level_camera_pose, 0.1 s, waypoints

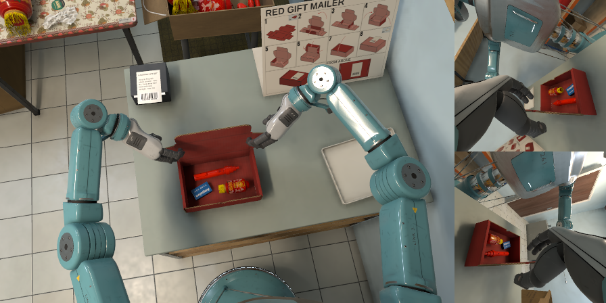R 88 929 351, -49 86 15, -50 -13 -85, 57, tips 15 11 124, 21 83 126, 4 83 126. L -157 928 309, 41 86 30, -76 14 63, 57, tips 15 -11 125, 21 -82 125, 4 -83 125. Base. Camera 1952, 0 95 30, 100 0 0
R522732338451586515450487415057t500500500i500500500m500500500 L461732327541586530424514563057t500500500i500500500m500500500 B500500500

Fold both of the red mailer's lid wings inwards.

R522739338453586519442486420058 L461739328538586534418514556057i500500499m500500499 B501500500
